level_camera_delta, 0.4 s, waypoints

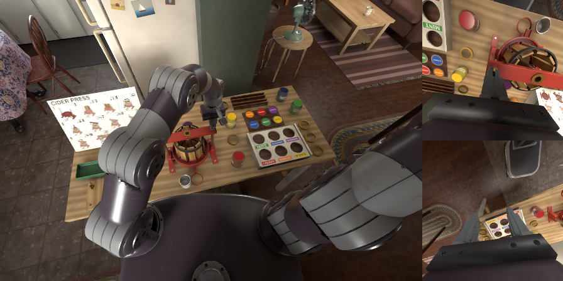R 431 588 203, -1 100 0, -100 -1 -1, 60. L 6 701 489, 0 100 0, -97 0 -26, 3. Base. Camera 967, 0 87 50, 100 0 0

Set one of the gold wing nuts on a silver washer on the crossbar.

R500500500500500500500 L501504499500558500497 B500500500
